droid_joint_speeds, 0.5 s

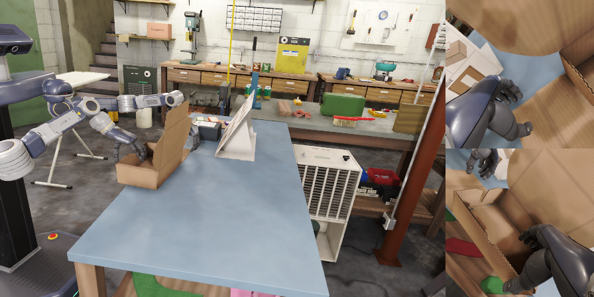R joints 10 91 -74 91 55 -81 53, 521 72 81, 11 2 -99, 91 41 11, 85, tips 15 -4 124, 21 96 125, 4 97 125, -13 97 122, -27 95 107. L joints 46 89 -71 55 74 -79 8, 631 375 34, -21 -1 -98, -98 -3 21, 49, tips 15 -15 124, 21 -79 125, 4 -79 125, -12 -80 122, -28 -82 109. Torso joints 397. Base. Camera 1120 -826 575, -23 90 -38, 96 27 7

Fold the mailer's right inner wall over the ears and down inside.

[-0.36, -0.04, -0.17, -0.28, -0.19, -0.29, 0.67, 0.12, 0.000, 0.000, 0.000, 0.000, 0.000, 0.000, 0.000, 0.000, 0.000, 0.000, 0.000, 0.000, 0.000, 0.000, 0.000, -0.01, 0.01, 0.00, -0.01, 0.00, 0.00, 0.01, 0.48, 0.000, 0.000, 0.000, 0.000, 0.000, 0.000, 0.000, 0.000, 0.000, 0.000, 0.000, 0.000, 0.000, 0.000, 0.000, -0.005, 0.000, 0.000, 0.000]
